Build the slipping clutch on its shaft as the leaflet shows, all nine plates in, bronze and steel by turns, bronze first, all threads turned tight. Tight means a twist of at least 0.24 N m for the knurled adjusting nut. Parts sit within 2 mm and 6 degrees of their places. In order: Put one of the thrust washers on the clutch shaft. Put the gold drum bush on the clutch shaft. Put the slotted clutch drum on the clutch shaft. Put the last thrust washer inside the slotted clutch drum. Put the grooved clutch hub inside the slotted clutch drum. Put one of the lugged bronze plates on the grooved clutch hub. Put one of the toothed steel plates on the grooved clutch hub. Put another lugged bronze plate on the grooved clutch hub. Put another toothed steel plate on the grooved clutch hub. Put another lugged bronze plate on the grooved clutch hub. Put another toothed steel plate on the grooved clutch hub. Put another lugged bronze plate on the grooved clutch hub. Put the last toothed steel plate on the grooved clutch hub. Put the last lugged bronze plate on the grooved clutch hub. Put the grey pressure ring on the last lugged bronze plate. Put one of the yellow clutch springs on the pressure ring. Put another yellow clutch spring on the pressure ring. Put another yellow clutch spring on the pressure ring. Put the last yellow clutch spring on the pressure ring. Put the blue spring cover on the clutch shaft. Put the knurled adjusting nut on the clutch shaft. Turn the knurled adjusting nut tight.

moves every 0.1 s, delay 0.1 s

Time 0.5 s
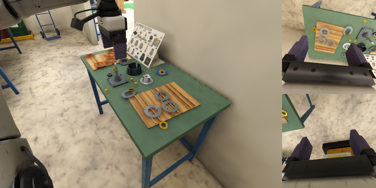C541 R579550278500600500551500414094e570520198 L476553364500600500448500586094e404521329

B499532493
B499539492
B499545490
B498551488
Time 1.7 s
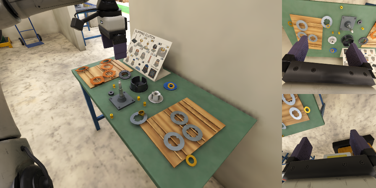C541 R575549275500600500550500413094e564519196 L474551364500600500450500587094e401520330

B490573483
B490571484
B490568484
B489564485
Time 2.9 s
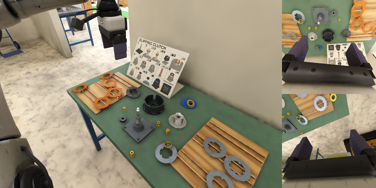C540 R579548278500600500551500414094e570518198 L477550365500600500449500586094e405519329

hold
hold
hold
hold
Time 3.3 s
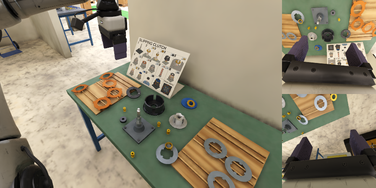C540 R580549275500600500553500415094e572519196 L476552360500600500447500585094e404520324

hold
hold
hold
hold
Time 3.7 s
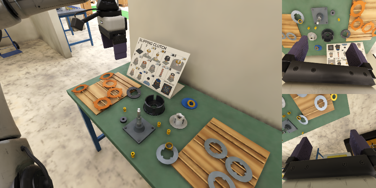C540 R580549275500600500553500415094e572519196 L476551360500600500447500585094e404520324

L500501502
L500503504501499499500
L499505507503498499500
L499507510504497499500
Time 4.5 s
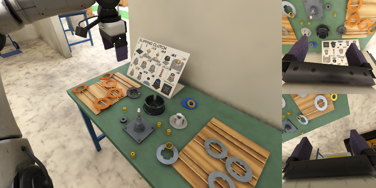C540 R580549275500600500553500415094e572519196 L476556367503600509442494581094e403523326

L499516525509494497500e495517509
L500517527510494496500e496517509
L500519529511494495500e495519509
L500520530511494495500e495520509
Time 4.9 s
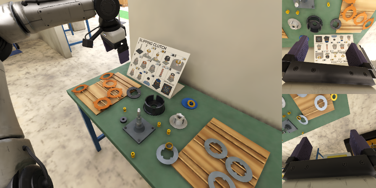C540 R580549275500600500553500415094e572519196 L475563378506597522435487575094e401530329

L501521531512494495500e495522510
L502522532513494494500e495524510
L504522531514495493500e495526510
L506523531515496492500e496528510
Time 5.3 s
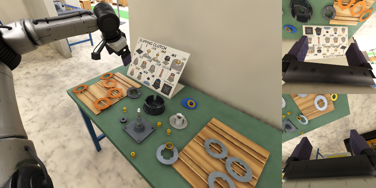C540 R580549275500600500553500415094e572519196 L475572391511591539427480566094e399539333

L509522531516497492500e497530510
L512523529516498491500e499532511
L515523526516500491500e500532510
L518522523516502490500e502534510
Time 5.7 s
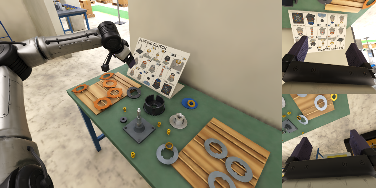C540 R580549275500600500553500415094e572519196 L480582405521576561422475558094e398554339

L522521519516503489500e502537509
L527520515517505488500
L532519510517507488500
L535519505516508488500
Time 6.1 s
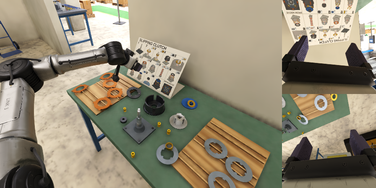C540 R580549275500600500553500415094e572519196 L490591412536556575422474557094e400569342

L535515504516509488500
L533509509517509488500e513534506
L530503516518508489500e515530505
L532497517519509490500e521529506
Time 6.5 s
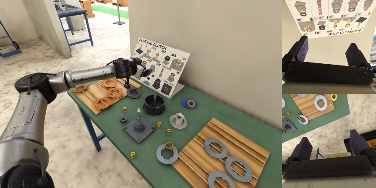C540 R580549275500600500553500415094e572519196 L503595415551533579425473560094e404581344

L537498512519510492500e524526506
L544497504519513495500e529521507
L550497496519515498500e534518508
L556497489519517500500e535514507
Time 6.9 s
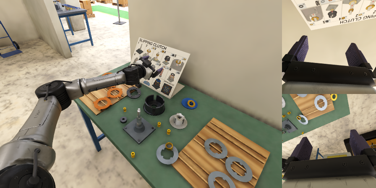C540 R580549275500600500553500415094e572519196 L522594418568505574434460563094e417594348

L560498482519519503500e539511507
L562498477520520506500e540506506
L564499471520520509500e543500506
L563500468520520512500e543494505
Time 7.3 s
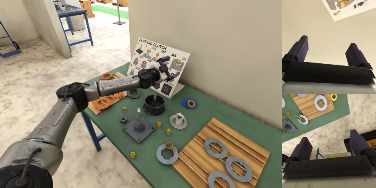C540 R580549275500600500553500415094e572519196 L544594411584493554453441565094e430597350

L560501467520519514500e543490504
L556502467520518517500
L552502469521516519500
L546501474522514521500e540478499
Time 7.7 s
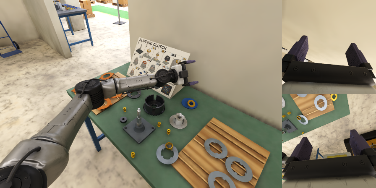C540 R580549275500600500553500415094e572519196 L569594398596502529485417553094e448593352

L540501480523511522500e538478497
L533499487523508523500e536472496
L526494495523504523500e534469495
Re500500499 L520488503524501523500e531466493
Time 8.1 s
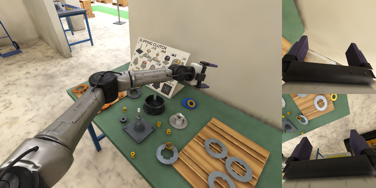C540 R580549275500600500553500415094e572519196 L585594390595525519521405523094e464583352

L515484509525498522500
L510486510525497523500
L505500505525497527500
L501519499524497530500
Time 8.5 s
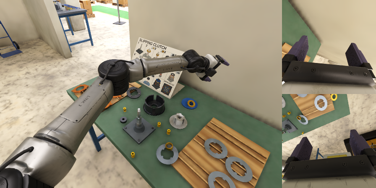C540 R580549275500600500553500415094e572519196 L591589394582546534552415492094e476569348

L496530496523498531500e522484489
L492528498522498530500e520486489
L489520502521497527500e517487489
L488512505521496524500
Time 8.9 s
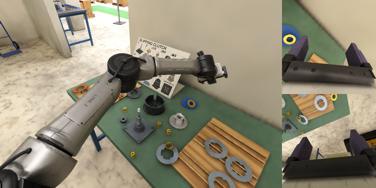C540 R580549275500600500553500415094e572519196 L589599393556563554583451471094e485562344

L488505506520495522500
L489499506519495519500
L490495507518496516500
L490492507517496514500e511490491
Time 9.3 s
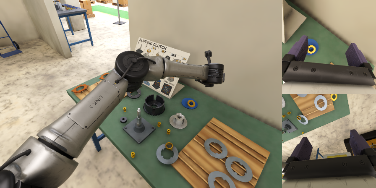C540 R580549275500600500553500415094e572519196 L584601396533558575594487468094e491559340

L491491506516496512500
L493489504514496510500
L494491503511497508500
L496491503509498506500
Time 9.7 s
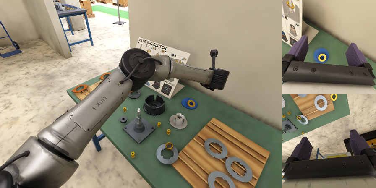C540 R580549275500600500553500415094e572519196 L580596398519543588596511474094e495555336

L497493502507498505500
L498495501505498503500
L499497500503499501500
hold
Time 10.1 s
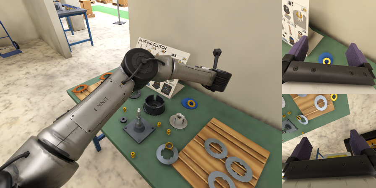C540 R580549275500600500553500415094e572519196 L579594399515537591596518477094e496554335

hold
L500509500
L500520500e500515504
L500533500
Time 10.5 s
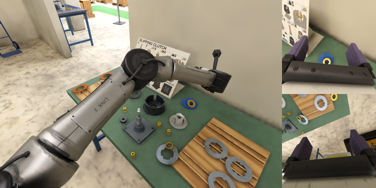C540 R580549275500600500553500415094e572519196 L579596399515537592596518477094e496555335

L499542501
L500550500
L500554500
L500554499
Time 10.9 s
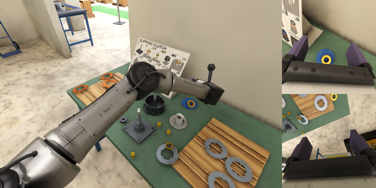C540 R580549275500600500553500415094e572519196 L579614399515537592596518477094e498565336

L500550500500501500468
L500541500
L500531500
L500517500
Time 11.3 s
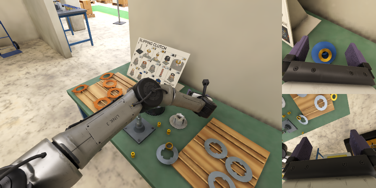C540 R580549275500600500553500415094e572519196 L579633399516537592595518476086e502579334

hold
hold
L500500500
hold
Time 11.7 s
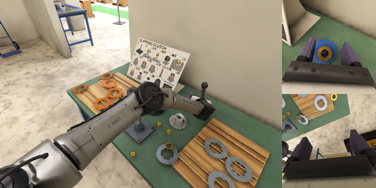C540 R580549275500600500553500415094e572519196 L579636399516537592595518476062e503582333

hold
hold
L498502503500499501500
L495505505
L494509506500499501500
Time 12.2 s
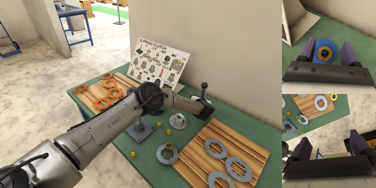C540 R580549275500600500553500415094e572519196 L578637400515537592596519477062e503583333

L495509505
L497506503500500501500
hold
hold
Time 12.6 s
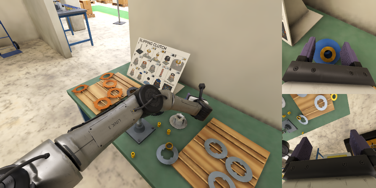C540 R580549275500600500553500415094e572519196 L577640401514537592595520477062e502584333

hold
L500507500
L500514500
L500519500
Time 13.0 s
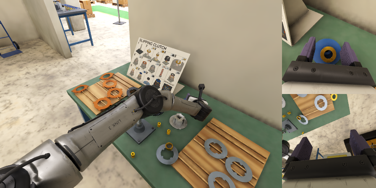C540 R580549275500600500553500415094e572519196 L576641401514537592595520477062e502585333

L500517500
L500511500
hold
hold
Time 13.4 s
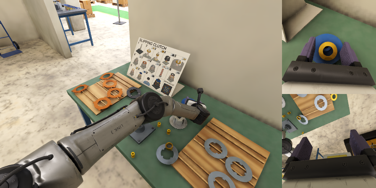C540 R580549275500600500553500415094e572519196 L577647401514537592595520477062e504590331

L500500500500500500474
hold
hold
hold
hold
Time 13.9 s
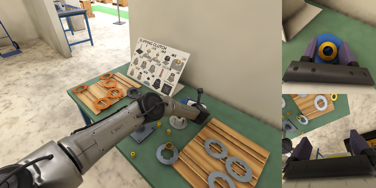C540 R580549275500600500553500415094e572519196 L577647401514537592595520477046e504591331

hold
L500499500
L500491500500501500500
L499481500499502499500e493477509
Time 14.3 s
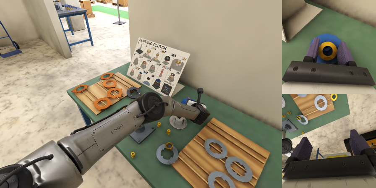C540 R580549275500600500553500415094e572519196 L577647401514537592595520477045e504590331

L493471497497506499500e480463521
L486466493495509500500e460462531
L475464487494511500500
L467466482494512499500
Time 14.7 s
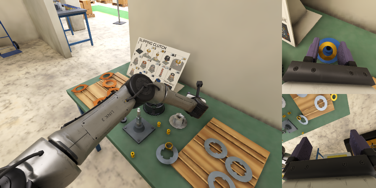C540 R580549275500600500553500415094e572519196 L573634399523541588593518467045e495578339

L462469478494512499500
L460474477494512500500e435481522
L458477477494512501500e432491518
L457479476494512501500e433497513
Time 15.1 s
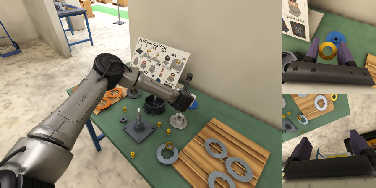C540 R580548275500600500553500415094e572519196 L555621388539549578585513449045e462564351

L456481475494512501500e432501508
L456483475494512501500
L455484476494512501500
L455486475494512501500
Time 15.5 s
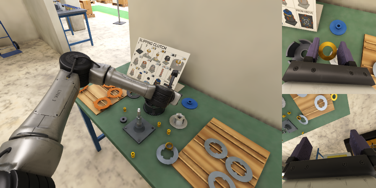C540 R580549275500600500553500415094e572519196 L537614377551556566575509434045e435566353

L454487474495512502500
L453488474495512502500
L453490475495512502500
L454492475495512502500
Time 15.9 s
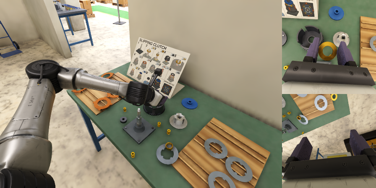C540 R580549275500600500553500415094e572519196 L517609366559562552563505422045e409573347

L457495476495512503500
L461497478495512503500
L471502483495512503500
L480506489495510503500
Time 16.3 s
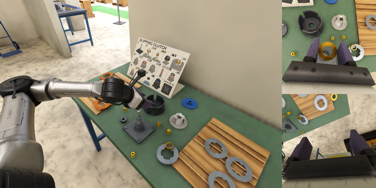C540 R580549275500600500553500415094e572519196 L502608357564567537548502412045e391582337

L490505495497506502500
L497502498499503501500
hold
L500500501
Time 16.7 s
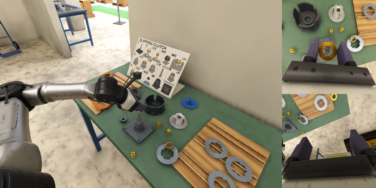C540 R580549275500600500553500415094e572519196 L499609355565569531543500410045e388584335

hold
L500501501
L500508501
L501516501
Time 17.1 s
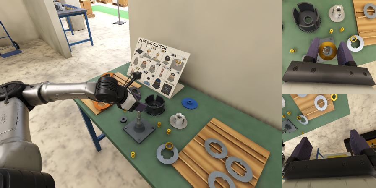C540 R580549275500600500553500415094e572519196 L499610356565569531543500410045e388584335

L500527501
L500534500
L500531500
L500521499
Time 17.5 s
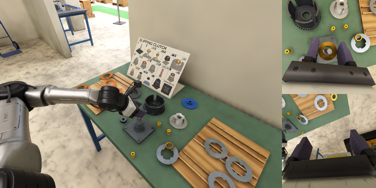C540 R580549275500600500553500415094e572519196 L500623356565569531543500410045e388583335

L500513500
L499511500
L500520500
L500531500
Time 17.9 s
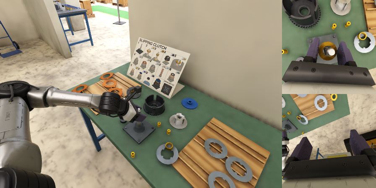C540 R580549275500600500553500415094e572519196 L499628356565569531543500410045e389583335

L500533500
L500528500
L499518500
L500509500500500500511
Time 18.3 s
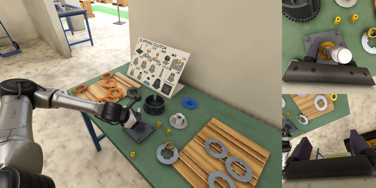C540 R580549275500600500553500415094e572519196 L499640356565569531543500410045e392582337

L500503500
hold
hold
hold
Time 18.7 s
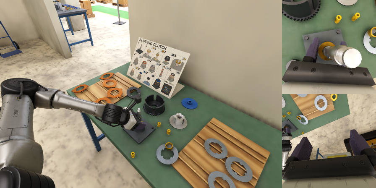C540 R580549275500600500553500415094e572519196 L499642356565569531543500410056e393582338

hold
L500498500
L500490500
L500481500500501500500
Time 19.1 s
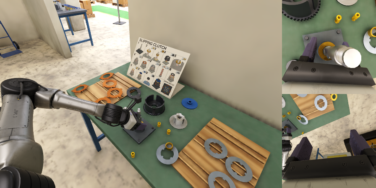C540 R580549275500600500553500415094e572519196 L499640356565569531543500410056e392582338

L501470499500503499500
L502461499500504499494
L502453499501505499500
L504449497501505498500
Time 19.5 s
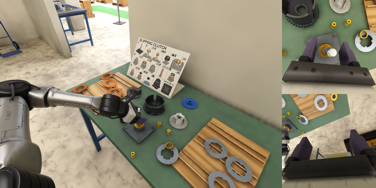C540 R580549275500600500553500415094e572519196 L500625355567568528538500408056e388582335

L505447496500505498500
L507447495500505498500
L510447493500505498500
L512449491500505498500
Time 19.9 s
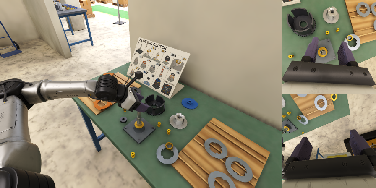C540 R580549275500600500553500415094e572519196 L502605354571567524532499405050e388581335

L515450488500506498500
L518453486500506498500
L523459482500505498500
L528468479500505498500
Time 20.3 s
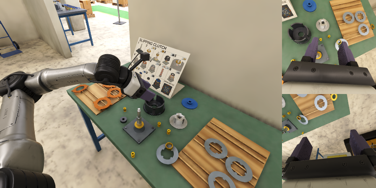C540 R580549275500600500553500415094e572519196 L510583347574565517524498403050e397575341

L530483477500505498500
L529499478499505498500
L527517478499505498500
L526531479500505498500
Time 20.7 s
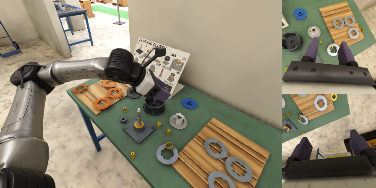C540 R580549275500600500553500415094e572519196 L521580339577563512518497402050e406571345

L522541482500505498500
L518546485500506498500e514502504
L514550488499506498500
L511550491499505498500
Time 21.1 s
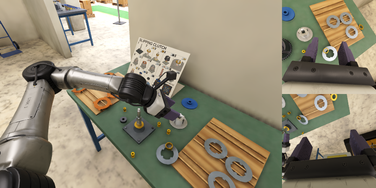C540 R580549275500600500553500415094e572519196 L531600332579560505509497400050e415572349

L508553493500505499500
L506552494500505499500
L505551495499505498500
L503550496499505498500e511511503
